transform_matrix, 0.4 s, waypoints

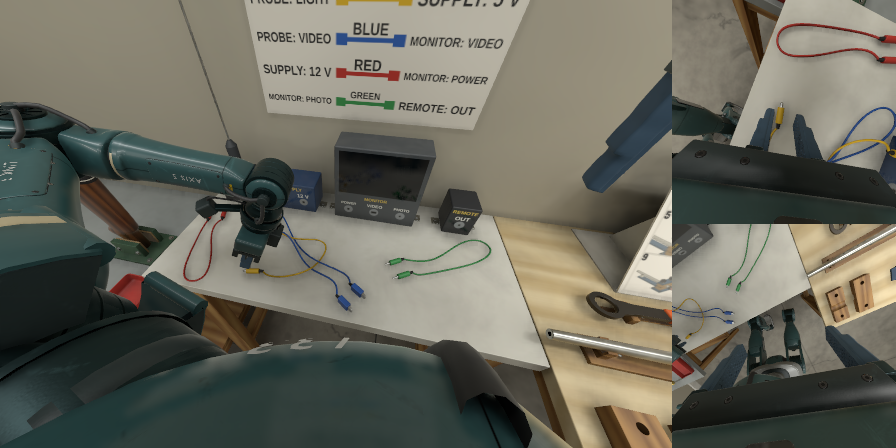R 323 -142 1207, 0 0 -100, 0 -100 0, 110. L 274 328 912, -16 39 -91, 92 39 0, 28. Base. Head 26 46. Camera 102 36 1301, 62 31 -72, 44 -90 0
right matrix: 1.000 0.000 0.000 0.323 0.000 -1.000 0.000 -0.142 0.000 0.000 -1.000 1.207; gripper: 0.110
left matrix: -0.356 0.920 -0.164 0.274 0.834 0.392 0.388 0.328 0.421 0.002 -0.907 0.912; gripper: 0.028
base: 0.000 0.000 0.000
head: 0.459 0.800

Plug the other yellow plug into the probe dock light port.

left matrix: -0.399 0.899 -0.182 0.272 0.817 0.438 0.375 0.328 0.417 0.001 -0.909 0.860
